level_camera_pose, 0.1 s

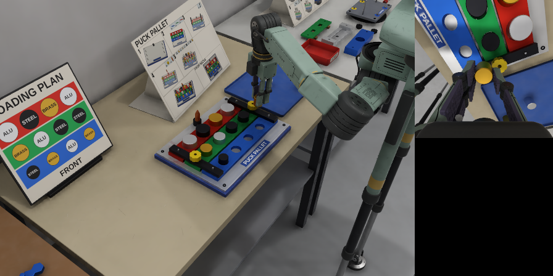R 176 863 1187, 1 100 1, -50 0 87, 28. Base. Camera 985, 1 66 75, 100 -1 0
R544716547501600501450500587028 B500500500

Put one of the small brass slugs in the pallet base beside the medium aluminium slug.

R538715535500600500450500587019
